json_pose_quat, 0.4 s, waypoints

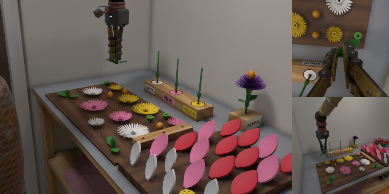R 754 117 150, -1 0 -100, 22 98 0, 10. Camera -208 -734 489, 75 55 -37, 60 -80 3
{"arm": {"position": [0.754, 0.117, 0.150], "rotation": [0.004, -0.111, -0.994, -0.001], "gripper": 0.010}}

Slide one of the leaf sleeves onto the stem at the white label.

{"arm": {"position": [0.790, 0.066, 0.183], "rotation": [0.002, -0.326, -0.945, 0.001], "gripper": 0.008}}
